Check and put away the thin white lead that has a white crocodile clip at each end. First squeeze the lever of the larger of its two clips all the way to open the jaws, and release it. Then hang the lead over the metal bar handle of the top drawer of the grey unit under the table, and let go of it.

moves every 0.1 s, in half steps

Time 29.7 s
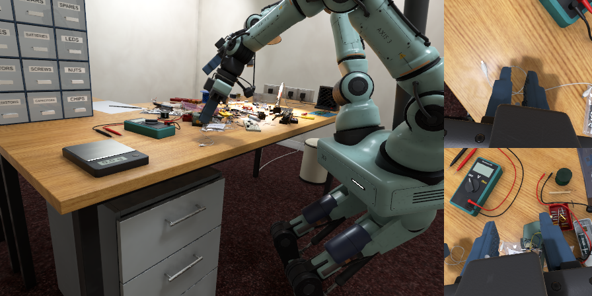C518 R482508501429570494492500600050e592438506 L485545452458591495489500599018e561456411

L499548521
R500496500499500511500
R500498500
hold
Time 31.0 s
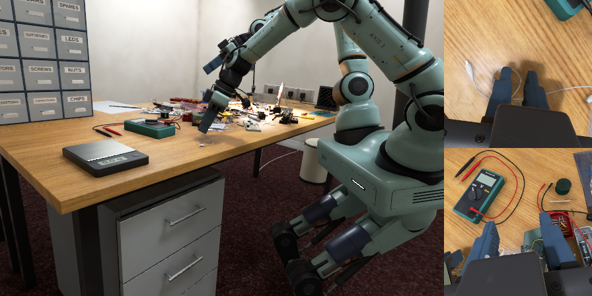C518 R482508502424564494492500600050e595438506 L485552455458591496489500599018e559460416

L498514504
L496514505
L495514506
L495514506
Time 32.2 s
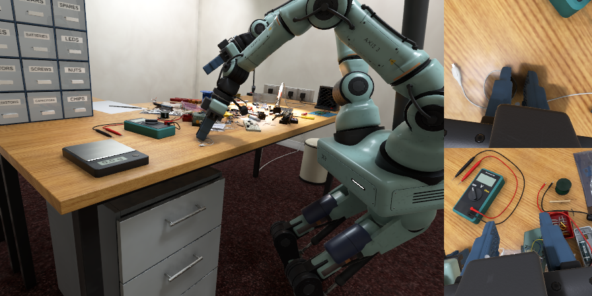C518 R482508502424564494492500600050e595438506 L484558456458591496489500599018e557464419

L500512500
L500500500
hold
hold
hold
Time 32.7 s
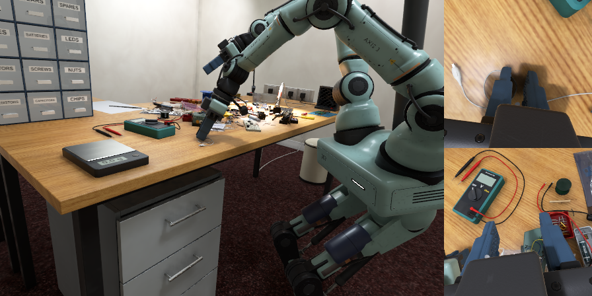C518 R482508502424564494492500600050e595438506 L484558456458591496489500599018e557464419

hold
hold
L500500500500500500482
hold
hold
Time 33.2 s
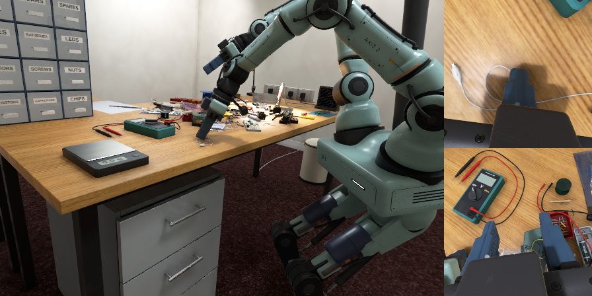C518 R482508502424564494492500600050e595438506 L484558456458591496489500599000e557464419

hold
hold
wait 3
L497468496499498502500
L491434491
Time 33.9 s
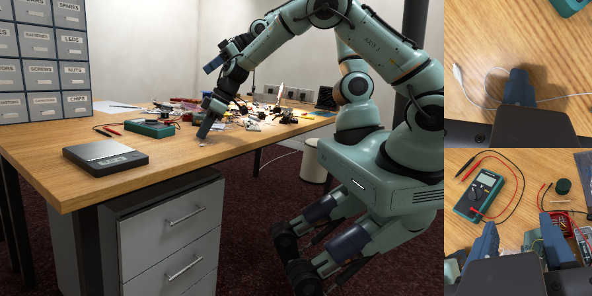C518 R482508502424564494492500600050e595438506 L483556456458591495489500599000e557464419

R500500496 L483400481497496505500
R499500488501500503496 L477392474497494505500
R499502479500502504500 L476408471499494506500
R498502472499502506500 L480430477499494506500
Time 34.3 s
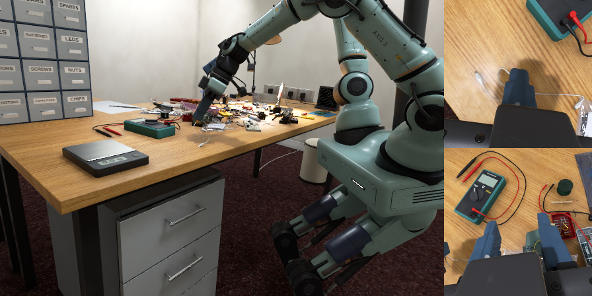C518 R482508500423563494492500600046e595437506 L480540452455589494486500599000e560458414

R496500467500502509500 L483448481
R496500463500500509500 L484456482498496504500
R496502461500500509500 L484458483498498504500
R498504457498500508496 L484458482498496504500
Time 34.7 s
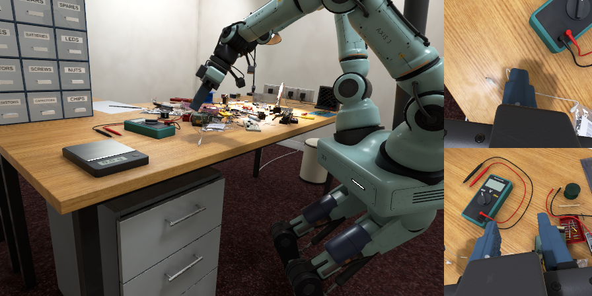C518 R482508494420560495493499600046e594436500 L478533449453588492485501599000e561456412

R496504447499500511500 L483452481499496506500
R496506438498502513500 L480444477499496506500
R493508430499502515500 L477438474498496508500
R494508420499502517496 L473428469498494508500
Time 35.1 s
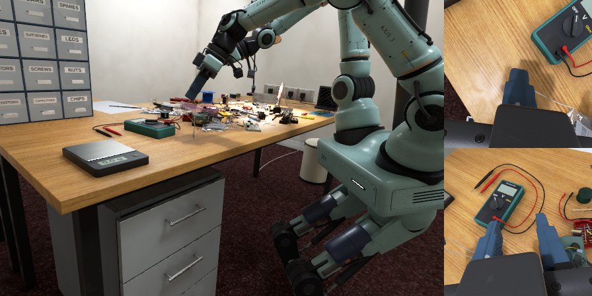C518 R481508485416553495494500600038e592434488 L474525446451586491482501598000e562454410

R492510401500502520500 L467412462498492510500
R491510383500502524496 L461394457498492510500
R491512370498504528500e488534315 L461386453498492510500
R491512365500504529496 L464386454498492510500
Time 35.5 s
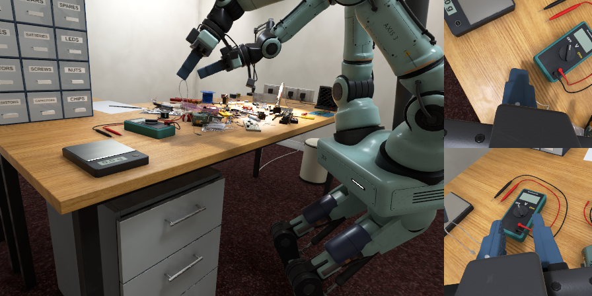C518 R479509467409542497496500600030e590436465 L469509439447584487478501598000e563453408

R489512364499504530500 L470388461498492510500
R494512373499502526500 L476398475500492509500
R496508419500504520500 L484434482e487510494
R498504457 Le484510483
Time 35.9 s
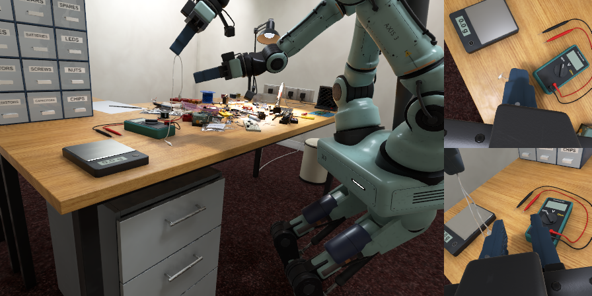C518 R478511449404530498498500600030e591446439 L465494435443581485475500597000e563453407

Le482512478
Le482510476
Le484512477
R500498500500498500496 L500498500e483512479
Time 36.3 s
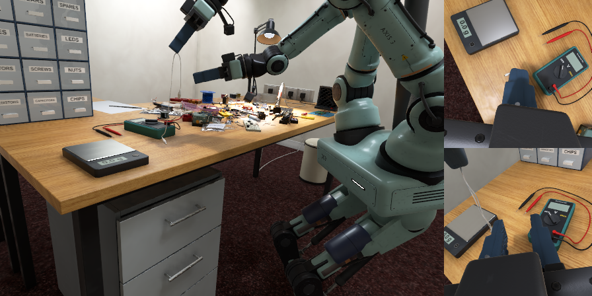C518 R478511448404528499498500600030e591448436 L465493434443581485474500597000e561455403

R498500471499500506500 L498480499e485510489
R495502431499502515500 L498452499e489510504
R496506420499502517500 L499446497
R498506439
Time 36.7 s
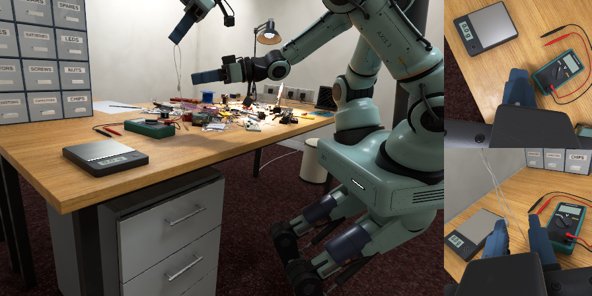C518 R478512439402522499499500600026e593453428 L464487434443581485474500597000e559456402

hold
hold
L499500502
hold
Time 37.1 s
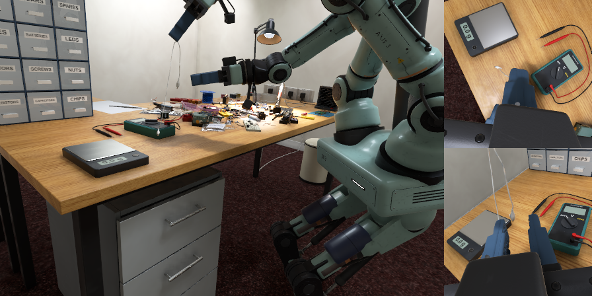C518 R478512437402521499499500600026e594456424 L464486434443581485474500597000e559457403

hold
hold
hold
hold
